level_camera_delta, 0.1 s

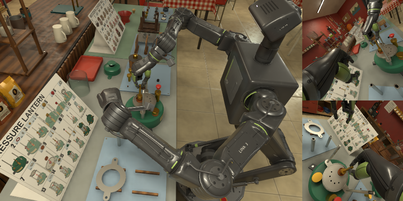R -19 614 708, -5 100 -2, -94 -6 -34, 0, tips 15 37 124, 17 57 125, 6 44 65, -10 41 57, -22 41 52. L -107 564 526, -11 92 37, 28 39 -88, 24, tips 15 -20 124, 15 -74 125, 7 -44 74, -10 -40 66, -22 -39 60. Base. Camera 808, 4 71 71, 100 -5 0

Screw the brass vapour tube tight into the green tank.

R500500500t501507498i501492497m500501498r500502499l500501499 L500500500500500500499t500500500i500499500m500500500r500500500l501500500 B500500500
